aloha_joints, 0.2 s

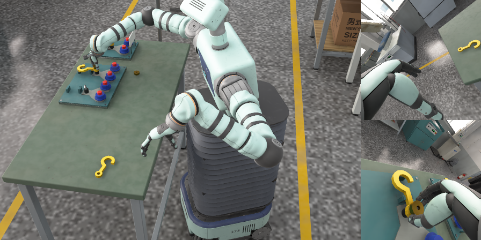R joints 71 73 -64 88 90 -112 144, 573 -446 866, 0 0 -100, 26 -96 0, 29, tips 11 18 104, 18 60 105, 3 59 105. L joints -10 89 57 119 125 -107 61, 392 427 1088, 0 0 -100, -100 0 0, 81, tips 13 10 103, 18 -89 104, 3 -89 105. Torso joints 185. Base. Camera 507 1342 2022, -15 -73 -66, -98 22 -2
[-0.168, 1.553, 0.987, 2.083, 2.183, -1.867, 1.060, 1.00, 0.013, 0.010, 0.103, 0.018, -0.089, 0.104, 0.003, -0.089, 0.105, 1.240, 1.278, -1.116, 1.538, 1.562, -1.955, 2.516, 0.35, 0.011, 0.018, 0.104, 0.018, 0.060, 0.105, 0.003, 0.059, 0.105, 0.185, 0.000, 0.000, 0.000]

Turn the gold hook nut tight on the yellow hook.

[-0.169, 1.551, 0.983, 2.085, 2.179, -1.864, 1.059, 1.00, 0.013, 0.010, 0.103, 0.018, -0.089, 0.104, 0.003, -0.089, 0.105, 1.235, 1.300, -1.126, 1.563, 1.525, -1.888, 2.438, 0.39, 0.012, 0.017, 0.104, 0.018, 0.061, 0.105, 0.004, 0.060, 0.105, 0.186, 0.000, 0.000, 0.000]
